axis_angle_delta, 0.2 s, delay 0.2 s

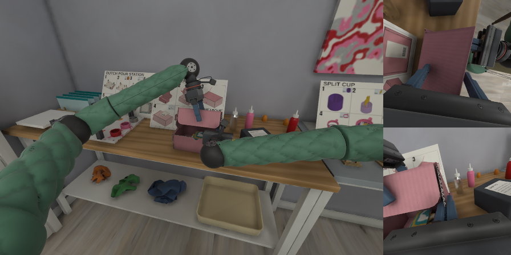R 776 51 108, 100 -3 -9, -3 -100 -1, 2. L 799 143 151, -19 -31 -93, -98 3 19, 81. Base. Camera 152 24 447, 85 21 -47, 24 -97 0

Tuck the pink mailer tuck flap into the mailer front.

right position: -0.1 0.0 0.0; rotation: 0.69 0.65 0.31 0.5; gripper: 0.0
left position: 0.5 0.1 -0.8; rotation: 0.02 0.99 0.13 3.7; gripper: 8.0
base: 0.0 0.0 0.0
